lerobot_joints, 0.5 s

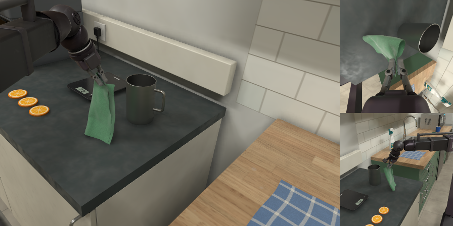R joints 57 91 84 -19 -71 -44, 393 -635 1049, -8 -45 -89, -14 -88 45, 3. Torso joints 723. Camera -189 -206 1398, 51 -68 -53, -76 -65 9
{"j1.pos": 56.8, "j2.pos": 90.9, "j3.pos": 84.3, "j4.pos": -19.3, "j5.pos": -70.8, "j6.pos": -44.1, "grip.pos": 5, "t1.pos": 723.0}

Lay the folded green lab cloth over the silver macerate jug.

{"j1.pos": 55.0, "j2.pos": 80.9, "j3.pos": 74.4, "j4.pos": -37.6, "j5.pos": -57.0, "j6.pos": -35.8, "grip.pos": 8, "t1.pos": 723.3}
